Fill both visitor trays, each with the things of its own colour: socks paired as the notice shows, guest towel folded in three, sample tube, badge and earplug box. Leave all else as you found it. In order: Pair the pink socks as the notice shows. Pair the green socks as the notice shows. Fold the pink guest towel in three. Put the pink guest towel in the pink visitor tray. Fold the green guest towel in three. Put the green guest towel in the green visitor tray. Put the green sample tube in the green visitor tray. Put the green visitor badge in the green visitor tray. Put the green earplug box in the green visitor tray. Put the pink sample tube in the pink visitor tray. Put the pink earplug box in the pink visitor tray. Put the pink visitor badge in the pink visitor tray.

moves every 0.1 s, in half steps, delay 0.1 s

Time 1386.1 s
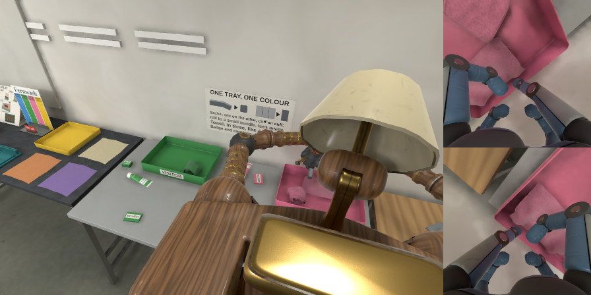C536 R679743505511595529406500535015t500500679i534500632m500535632r466500632e698666384 L623743526511595529406500535015t500500678i534500632m500465632r466500632e519659468

R507520517 L503520520
R506520519501500498500e478510524 L504520518
R504522518 L504522518
R505524514 L503524517503500500500
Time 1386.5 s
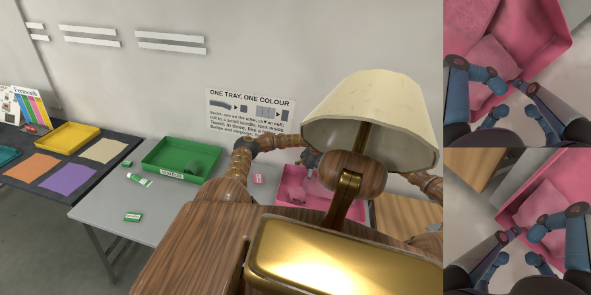C536 R681748510511595530406500535015t500500679i534500632m500535632r466500632e695669387 L625748531511595529406500535015t500500678i534500632m500465632r466500632e523663467

R505526511501500498500 L503526512
R503526510 L504528508e527518490
R501528506 L501528506
R502530504 L499528504
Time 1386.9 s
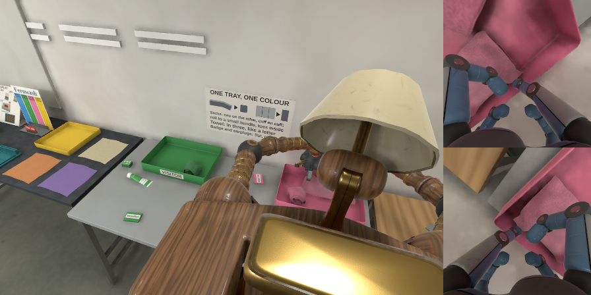C536 R683754513511595530406500535015t500500679i534500632m500535632r466500632e692672389 L626755535511595530406500535015t500500678i534500632m500465632r466500632e527667466

R500528503 L500530503
R500528503 L500530500
R500528500 L497528500
R500524497e488512506 L496522499
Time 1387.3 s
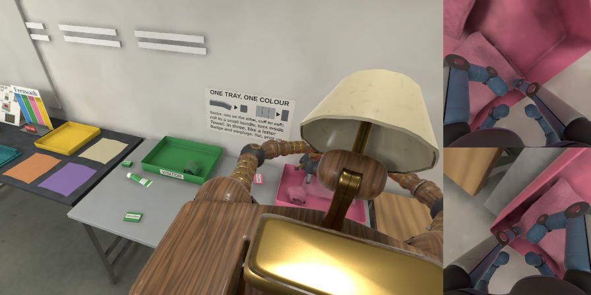C536 R684762514511595530406500535015t500500679i534500632m500535632r466500632e690676390 L627762536511595530406500535015t500500678i534500632m500465632r466500632e530671464

R500516497 L496518499
R500510497 L497514498
R500506497 L497506498
R498502499 L497500498
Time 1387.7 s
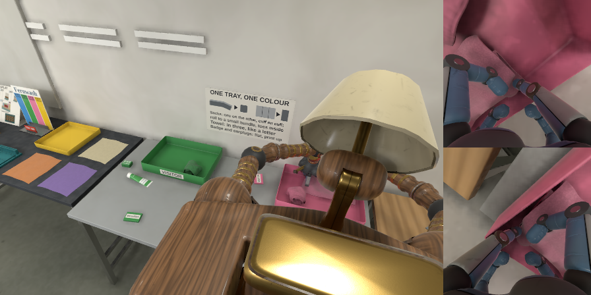C536 R684766514512595530406500535015t500500679i534500632m500535632r466500632e689678391 L627767536511595530406500535015t500500678i534500632m500465632r466500632e530674464

hold
hold
hold
R497500498 L498500499
R497504498 L500504497
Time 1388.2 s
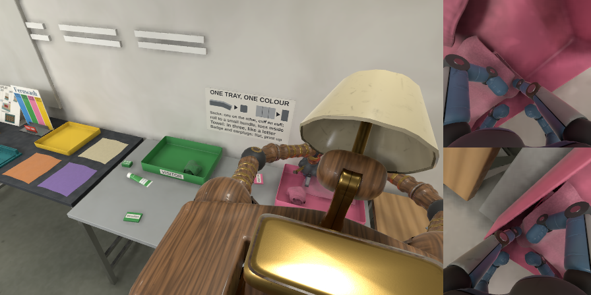C536 R684767514512595530406500535015t500500678i534500632m500535632r466500632e689678391 L627767536511595530406500535015t500500678i534500632m500465632r466500632e530674464

R497506498 L500506497
R497504498 L498504496
L497502498
R497500498
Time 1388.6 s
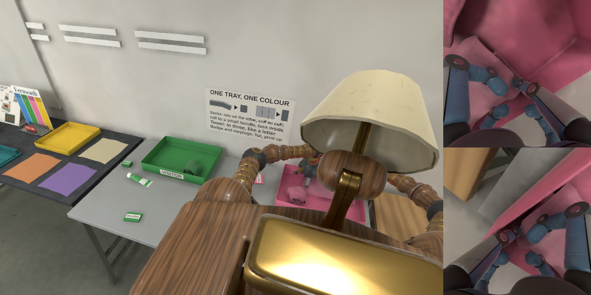C536 R684768514512595530406500535014t500500678i534500632m500535632r466500632e689679391 L627768536511595530406500535015t500500678i534500632m500465632r466500632e531675463

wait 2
Rt500499501r501501500
R495500496 L498498496
R494502495 L496500495
R493504493 L495502494
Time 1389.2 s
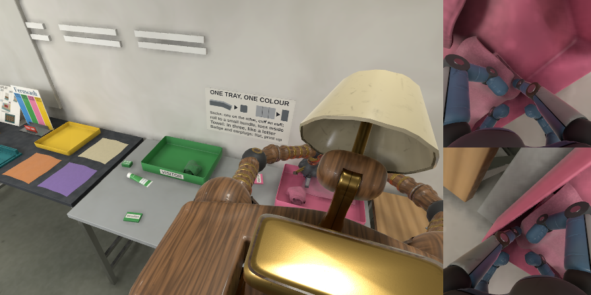C536 R684768514512595530406500535015t500500679i534500632m500535632r465500632e689679390 L627769536511595530406500535015t500500678i534500632m500465632r466500632e531675463

R491504491 L495502494
R493504493t500500499 L495502494
hold
Lr501500500
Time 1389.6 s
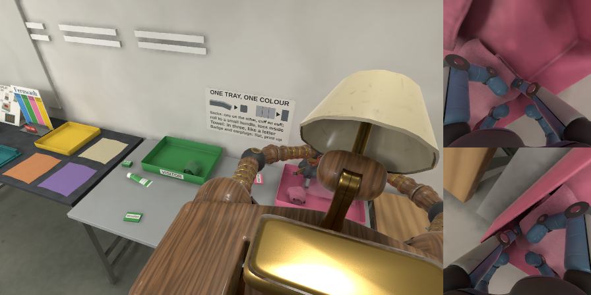C536 R683768513512594531406500535015t500499679i534500632m500535632r465500632e690679390 L627769535511595531406500535015t500500678i534500632m500465632r465500632e530675463

hold
Rt500501500
Rr502500500
L493502500r502500500e508500496
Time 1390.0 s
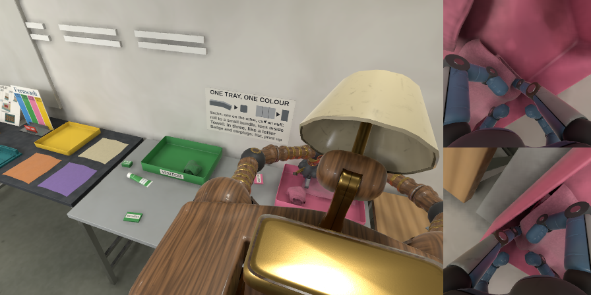C536 R683769513512594531407500536015t500500678i534500632m500535632r465500632e690679390 L627769535511595531406500535015t500500678i534500632m500465632r465500632e530675463

Rt500500501 L490502500
L489502502
Rt500499500r503500500 L486502502
L483502503
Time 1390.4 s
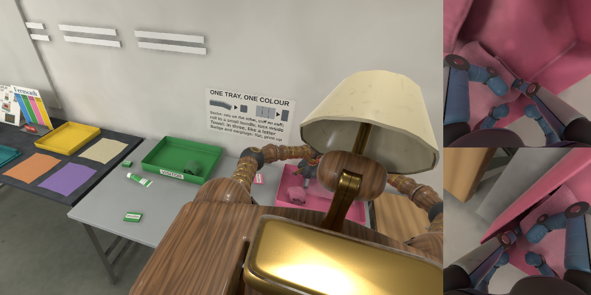C536 R683768513512594531406500535014t500500679i534500632m500535632r465500632e690679390 L626769535511594531406500535015t500500678i534500632m500465632r466499632e529675464

L482502504r501501501
L485502504r501502501
L485502504
L485504504
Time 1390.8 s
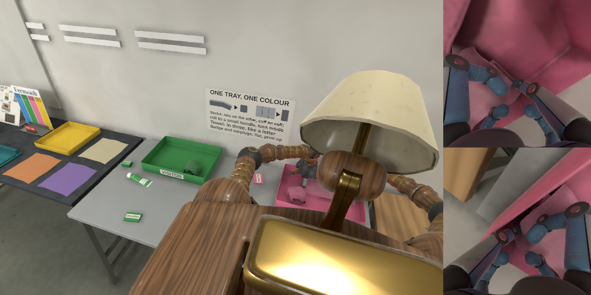C536 R683768513512594531406500535015t500500679i534500632m500535632r466500632e690679390 L623769536511594531407500536015t500500678i534500632m500465632r466500632e527675465

L484504505
Rr503499500 L482504504r500501501
L483504503
L486504502
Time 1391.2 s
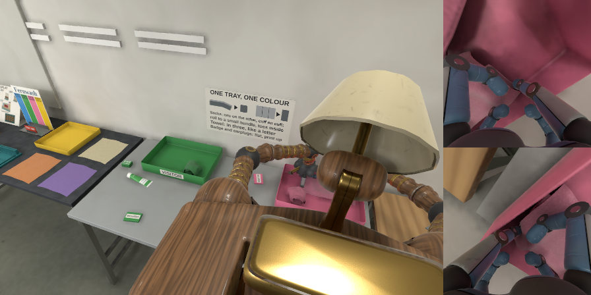C536 R683768513512594531406500535015t500500679i534500632m500535632r466500632e690679390 L621769537511594531406500535015t500500678i534500632m500465632r466500632e524675465

L488504503
L489504502
Rr502500499 L492504501
hold
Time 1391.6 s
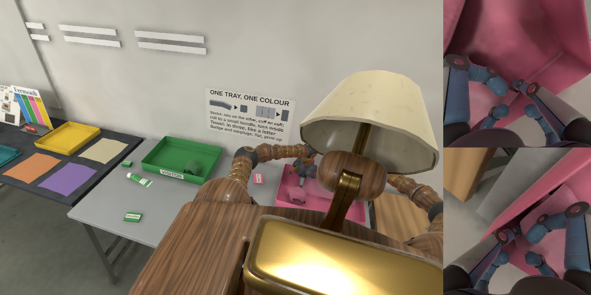C536 R683768513512594531406500535015t500499679i534500632m500535632r466500633e690679390 L619769538512594531407500536015t500500678i534500632m500465632r466500632e523675466

hold
R496500495 L493498500r500501502
R496492495r502500499 L492490497
R496484495500500500500 L494482495
R495474494 L497472493
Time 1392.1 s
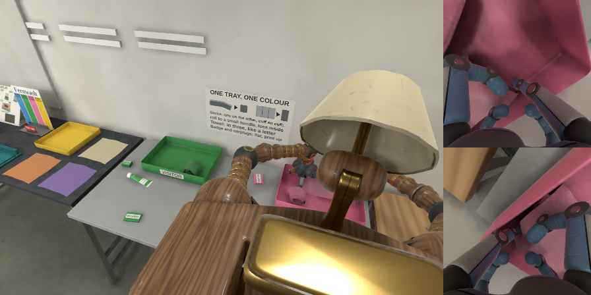C536 R683768513512595530406500535015t500499679i534500632m500535632r467500632e690679389 L619768538511595531406500535015t500500678i534500632m500465632r466501633e522674466

R493468490r499500500 L498466489r500499499e502484501
R491468489 L498468486e503482502
R490468490r498500501 L499470484
R489470492e499484504 L501470486
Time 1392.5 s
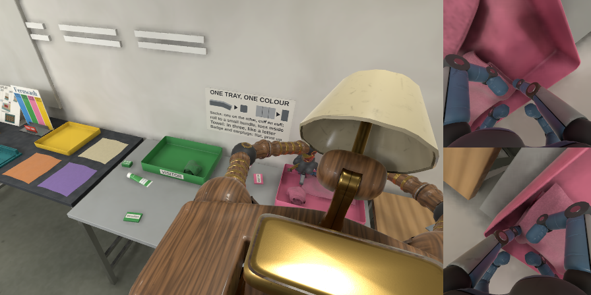C536 R682762511512594531406500535015t500499679i534500632m500535632r467500632e693676387 L619762536511595531406500535015t500500678i534500632m500465632r466500633e520670467

R489472492r499500500e499484504 L501470486
R487470491e499486504 L501470486
R488470489 L501470486
R490470490 L501468486
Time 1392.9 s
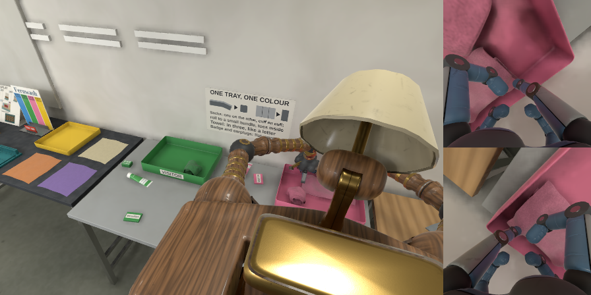C536 R680756509512594531406500535015t500499679i534500632m500535632r466500632e695672386 L619756533511595531406500535015t500500678i534500632m500465632r466500632e518666468

R490470490 L500470483
R489470492 L499470484
R489474492 L499474487
R491478491 L500478490
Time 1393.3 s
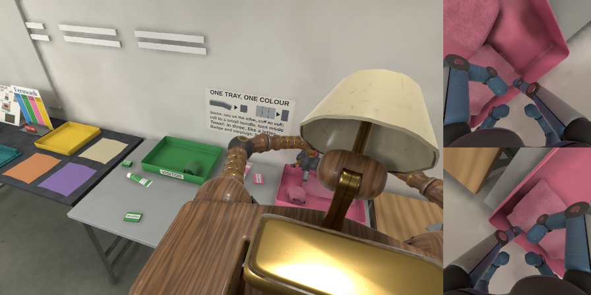C536 R678750507512594531406500535015t500499679i534500632m500535632r466500632e696669385 L620750530511595531406500535015t500500678i534500632m500465632r466500632e516663469

R492482494 L500484490
R495488496 L497488493
R495494496 L498494496
R497496498
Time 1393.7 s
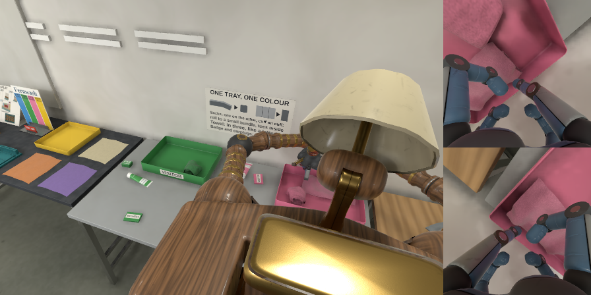C536 R677746506512594531406500535015t500499679i534500632m500535632r466500632e697668384 L620746528511595530406500535015t500500678i534500632m500465632r466500632e515661469

hold
hold
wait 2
R497482490499500502500 L496482492
R497464483496500502500e503480500 L495464484497500500500e500480500
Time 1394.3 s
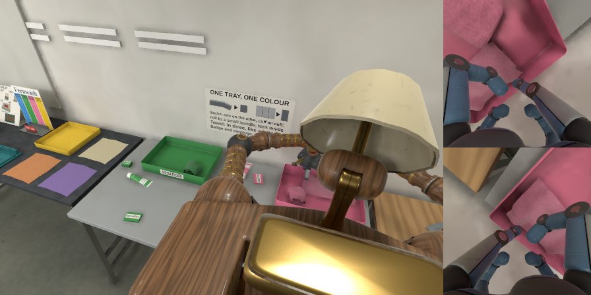C536 R677746506512594531406500535015t500499679i534500632m500535632r466500632e697668384 L620746528511595530406500535015t500500678i534500632m500465632r466500632e516661469

R499444474494500501500e507468497 L492444474494502501500e497472500
R499432467494500501500e509468494 L489432467494502501500e494470501
R497428456493500503500e515468483 L488428459493500503500e490468503
R496430448492500504500e517464480 L485432449493500503500e489466502
